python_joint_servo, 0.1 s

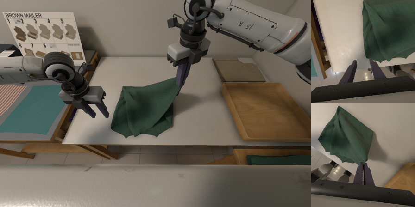R joints 87 26 -78 92 -92 101 36, 478 -103 1013, -1 0 -100, 48 -88 0, 4. L joints 99 58 -113 120 -93 75 62, 384 250 906, 0 0 -100, 0 -100 0, 49. Torso joints 401. Base. Head 0 56. Camera 141 0 1358, 56 0 -83, 0 -100 0
right.servo_j([1.523, 0.457, -1.361, 1.598, -1.605, 1.767, 0.631])
right.gripper.move(0.004)
left.servo_j([1.729, 1.009, -1.970, 2.093, -1.630, 1.303, 1.078])
left.gripper.move(0.049)
torso.move(0.401)
base.move(0.000, 0.000, 0.000)
head.move(0.002, 0.979)

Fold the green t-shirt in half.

right.servo_j([1.568, 0.462, -1.379, 1.527, -1.580, 1.766, 0.483])
right.gripper.move(0.000)
left.servo_j([1.730, 1.010, -1.970, 2.094, -1.628, 1.305, 1.078])
torso.move(0.400)
head.move(0.003, 0.977)
